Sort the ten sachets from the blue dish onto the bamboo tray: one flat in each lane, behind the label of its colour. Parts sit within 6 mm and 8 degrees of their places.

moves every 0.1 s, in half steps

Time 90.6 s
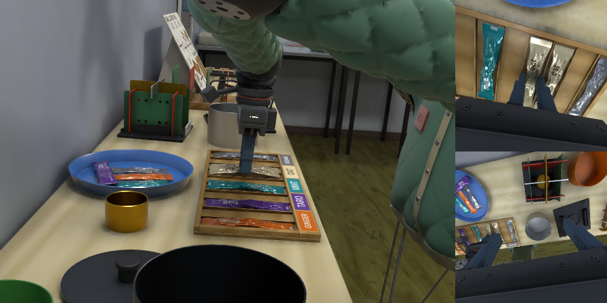C516 R480508551500600500497500600110e556474650 L514578488496600500500500600019e504489367

hold
hold
hold
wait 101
L502498498500500502510
hold
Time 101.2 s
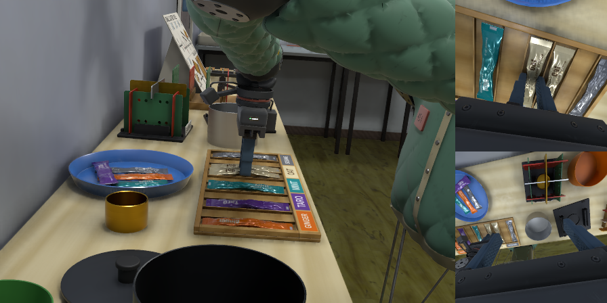C516 R480508551500600500497500600110e556474650 L514579488495600500500500600019e504489368

L502498500500500500500
hold
hold
L502484498
L502464498500498500500
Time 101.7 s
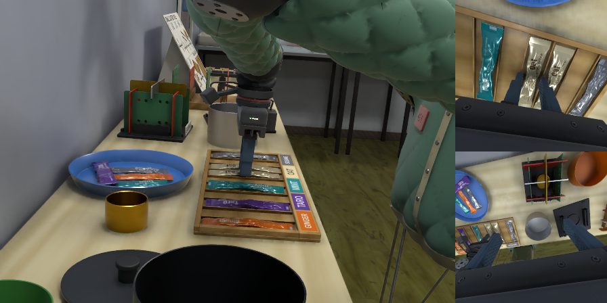C516 R480508551500600500497500600110e556474650 L514578488495600500500500600029e505488368

L496450496500488500500
L487444495500476500500e515470493
L477450494500468500500
L471462495500464500500
L465472493500464498500
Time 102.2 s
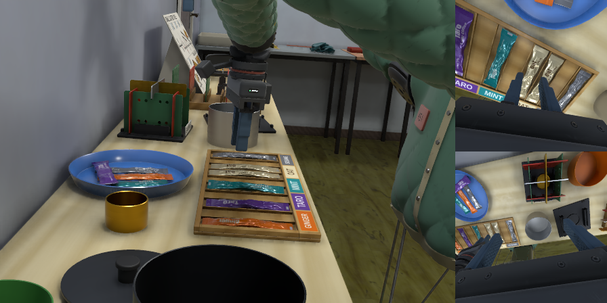C516 R480508551500600500497500600110e556474650 L510566487496600499481500598029e509481365

L461476492500464498500
L461482492502464500500
L461486492500464500500e502494502
L459488492500464500500e502494502
L459490492500464500500e500498502
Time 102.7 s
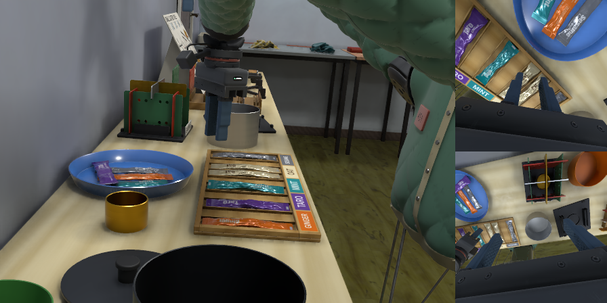C516 R480508551500600500497500600110e556474650 L499562486498600498449500586029e511478364

L457494492500464500500
L457494492500464500500
L459496492500464500500
L459496492500464500500
L459498492502464500500
